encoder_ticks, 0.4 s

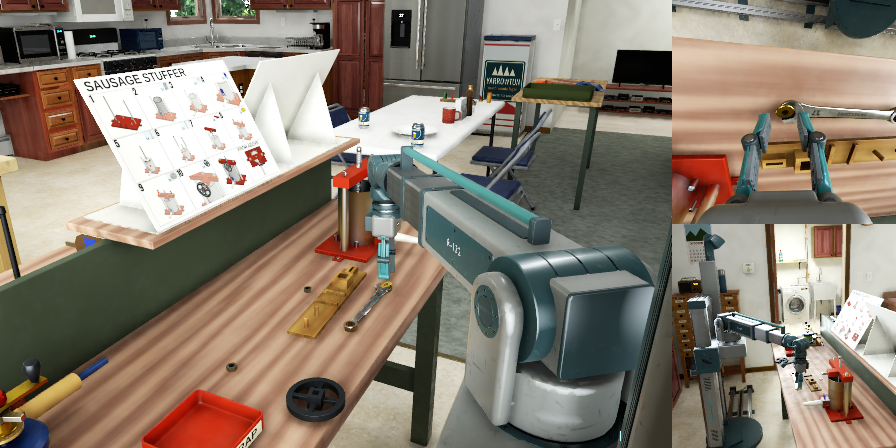R joints 53 87 95 95 0 -93 -59, 429 -495 45, -7 9 -99, -10 99 10, 35. Torso joints 637. Base. Camera 48 573 603, 40 -84 -37, -90 -43 0
2646,3036,95,95,2048,987,1380,35,637,0,0,2048

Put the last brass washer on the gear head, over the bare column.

2647,3028,101,100,2048,964,1143,35,637,0,0,2048
